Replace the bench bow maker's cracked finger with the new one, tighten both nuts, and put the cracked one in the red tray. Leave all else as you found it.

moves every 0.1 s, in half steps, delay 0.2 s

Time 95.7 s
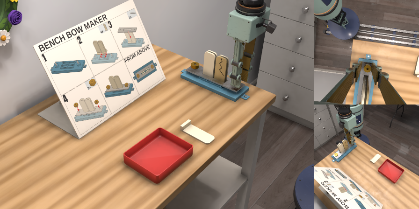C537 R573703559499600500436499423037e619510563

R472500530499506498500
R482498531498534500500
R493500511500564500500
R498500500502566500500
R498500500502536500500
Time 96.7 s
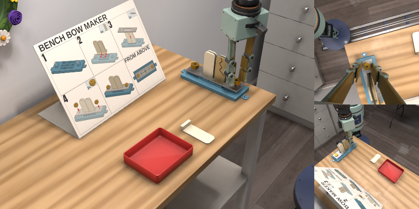C537 R568703562500600500411500454037e617511565

R500500500500420500500
R500500500500420500500
R500498500500420500500
R500498500500420500500
R500496500500420500493
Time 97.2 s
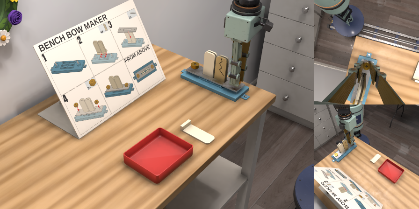C537 R569703562500600500459500409027e617511565

R500496500500426500500
R500498500500454500500
R500500500500484500500
hold
hold
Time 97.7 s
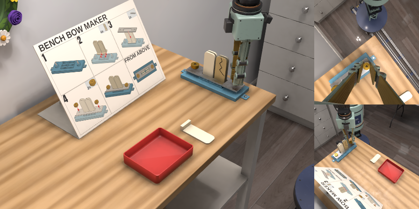C537 R568703562500600500509500400027e618511565

R500488500500502500500
R500476498500506500500
R497474495500516500500
R488484489500526500500
R476494473500532500500
R466500456500536500500
